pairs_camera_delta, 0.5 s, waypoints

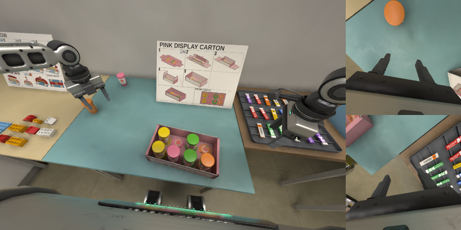R 347 68 396, 0 61 79, 52 -68 52, 73. L -328 -56 511, 0 62 79, 74 -53 42, 68. Base. Head 6 52. Camera 482, 0 -61 -79

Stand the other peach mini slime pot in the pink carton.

R: position x=+0 y=+0 z=+0 | L: position x=-66 y=-22 z=+18 rotation rx=+0.3 ry=-23.8 rz=-30.6 grip=+3 | base forward=+0 left=+0 turn_left=+0.0
